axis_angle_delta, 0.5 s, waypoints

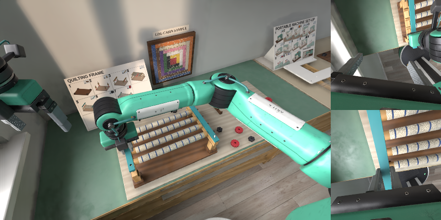R 609 58 192, 0 -1 -100, -35 -94 1, 20. L 664 198 426, 0 0 -100, -71 -71 0, 110. Base. Camera 296 112 709, 52 -42 -75, -67 -74 -5

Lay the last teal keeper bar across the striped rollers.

right position: 0.4 0.5 -2.6; rotation: 0.14 -0.50 0.86 1.0; gripper: 0.0
left position: 0.0 -0.1 0.0; rotation: 1.00 0.01 -0.01 0.1
base: 0.0 0.0 0.0
